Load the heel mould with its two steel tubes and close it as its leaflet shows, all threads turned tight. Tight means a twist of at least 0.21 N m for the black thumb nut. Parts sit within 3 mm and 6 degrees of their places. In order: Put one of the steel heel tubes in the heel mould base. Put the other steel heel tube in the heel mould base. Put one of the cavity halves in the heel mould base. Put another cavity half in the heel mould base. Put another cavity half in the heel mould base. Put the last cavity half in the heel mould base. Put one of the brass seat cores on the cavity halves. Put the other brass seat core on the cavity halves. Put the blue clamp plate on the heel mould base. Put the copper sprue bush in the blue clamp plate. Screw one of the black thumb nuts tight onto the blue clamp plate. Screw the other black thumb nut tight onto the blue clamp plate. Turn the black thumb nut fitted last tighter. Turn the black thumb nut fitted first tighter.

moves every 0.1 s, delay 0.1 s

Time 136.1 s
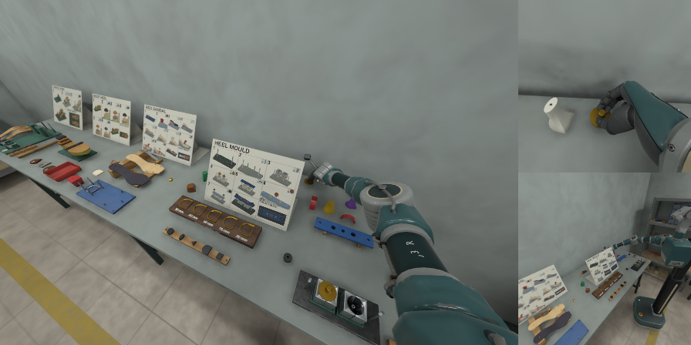C541 R568658417469590531570500572009t515533625i524557626m506558625r490540566l479539559e572577309

Rt501510497r500500497l501500497
Rr500500497l501500497
hold
R499497497r500500497l500500498
R499490497r500500497l500500498
R499480497500501500500
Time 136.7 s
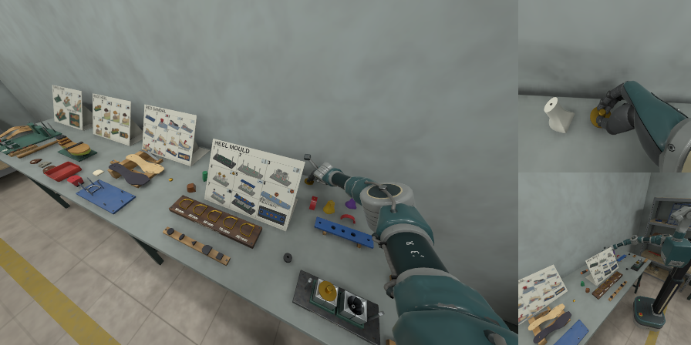C541 R568658417469590530570500572009t515534624i524557626m507558625r490540561l479539555e572577309

R498467496m499495498r500501497l500501498
R498458493500501500500t502511497i499494498
R498453488500502500500t502512497i498493498
R497453481500502500500t502512496m500494497r499501499l500501499
R496459472500502500500e529468484
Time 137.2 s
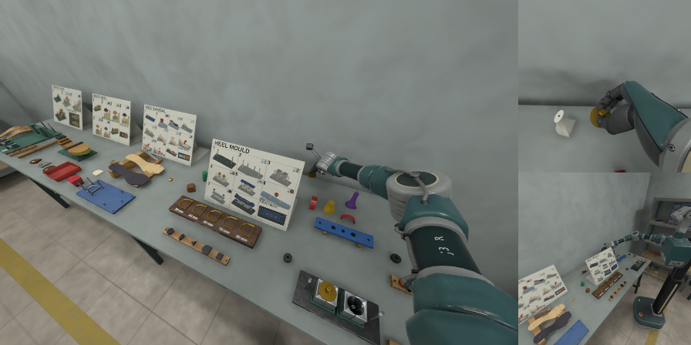C541 R568641415470590531572500570008t515534624i524557626m506558625r490541557l479540552e582565307

R496467464r499501499l500501499
R495478456499501501500r500502499
R495486452499502501500
R495490454
R495492459500501500500
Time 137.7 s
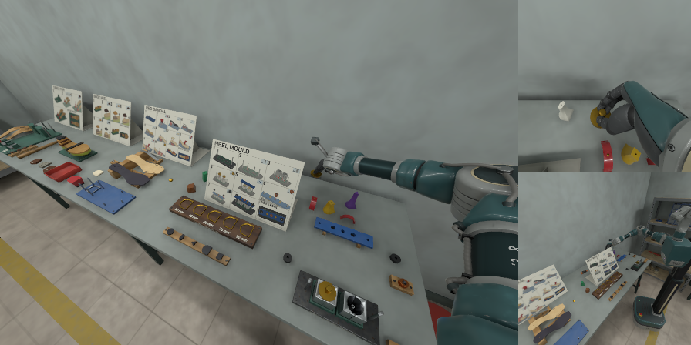C541 R566627398470590532574500568008t515534624i524557626m506558625r490543556l478541551e599553295

R496495468
R497496478
R498498489499500500500
R498499496
hold
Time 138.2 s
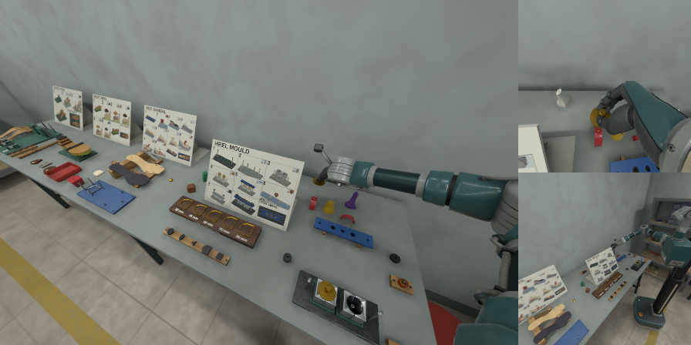C541 R565624382471590533575500566008t515534624i524557626m506558625r490543556l478541551e606552287

hold
hold
hold
R500499499
R500500500
hold
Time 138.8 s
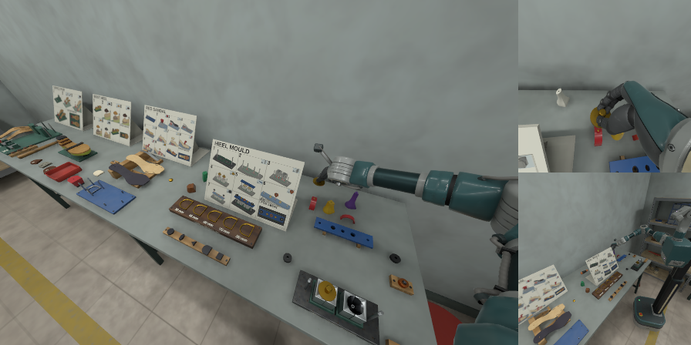C541 R565624382471590532575500566008t515534624i524557626m506558625r490543556l478541551e606552287

hold
hold
B497500498
B487502491
B472503481
B458505471
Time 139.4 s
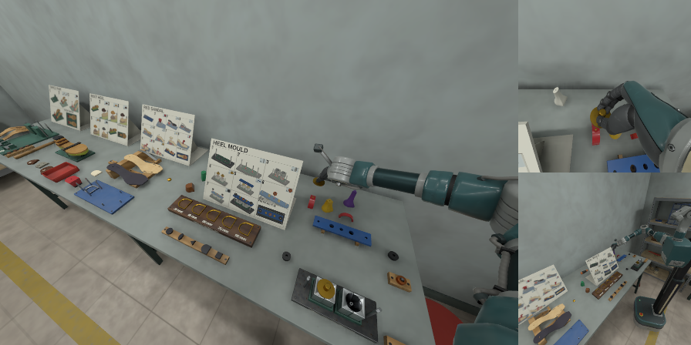C541 R565625382471590532575500566008t515534624i524557626m506558625r490543556l478541551e606552285

B447507464
B441508459
B439509458
R498500501 B441508460
B447507464
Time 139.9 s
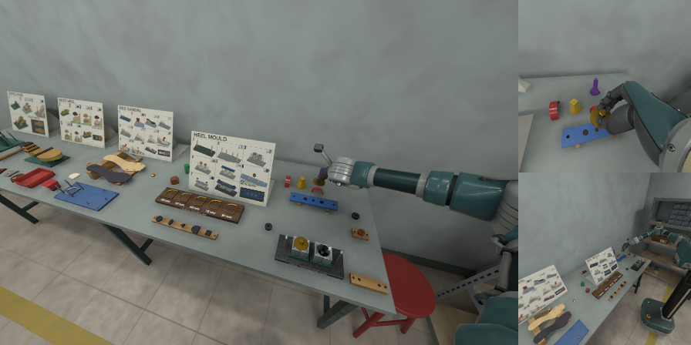C541 R565624382471590533575500566008t515534624i524557626m506558625r490543556l478541551e606552287

B457506470
B469504478
B483502489
hold
hold
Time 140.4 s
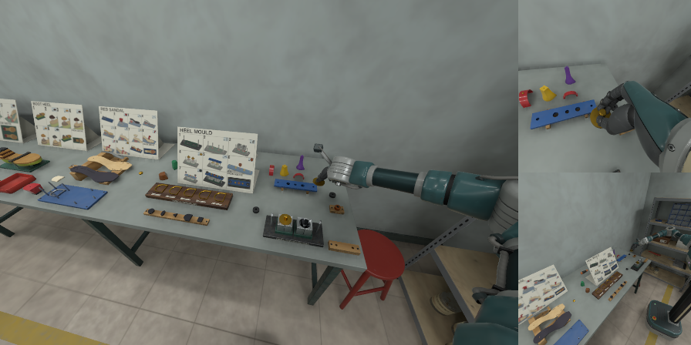C541 R565624383471590533575500566008t515534624i524557626m506558625r490543556l478541551e606552289

hold
hold
hold
hold
hold
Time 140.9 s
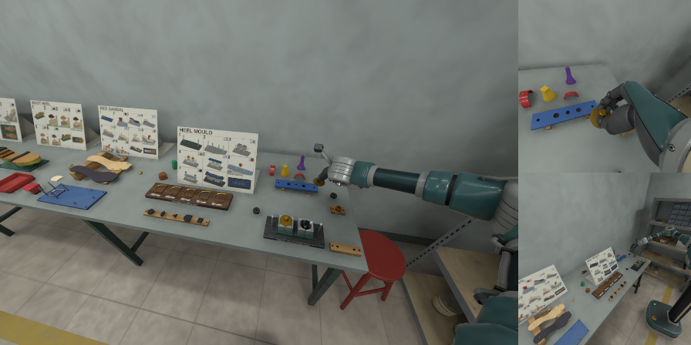C541 R565624382471590532575500566008t515534624i524557626m506558625r490543556l478541551e606552287

hold
hold
hold
R495500490500502500500
R490501481500504500500
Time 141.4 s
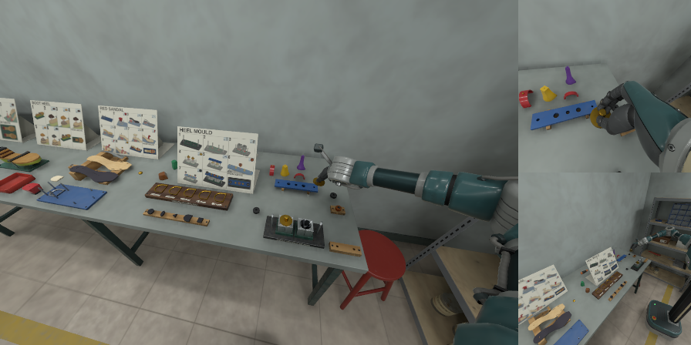C541 R565624382471590532575500566008t515534624i524557626m506558625r490543556l478541551e606552287

R484503469500506500500
R480505461500507501500
R477507456500508501500
R476508454500509501500
R475509453499510501500e496505507
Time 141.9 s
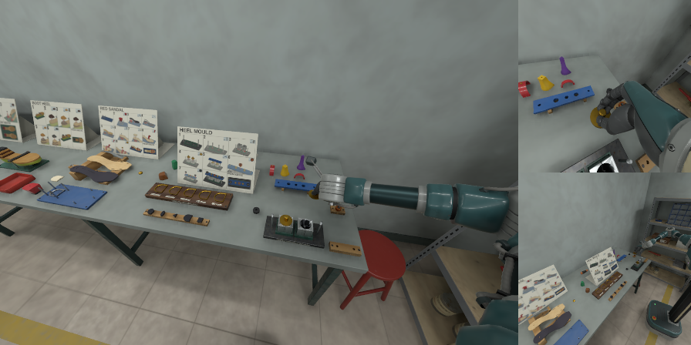C541 R556627364475590536583501556008t515534624i524557626m506558625r490543556l478541551e608554285

R475510453499510500500e491504512
R477514458499509500500
R481519464500508501500
R488520477500506501500
R494518490
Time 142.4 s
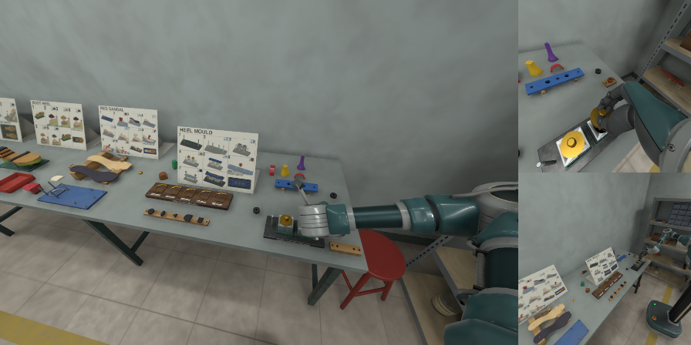C541 R546633344480590539590502543008t515534624i524557626m506558625r490543556l478541551e604558290

R498511497
R499503499499500500500
R499499499
hold
hold
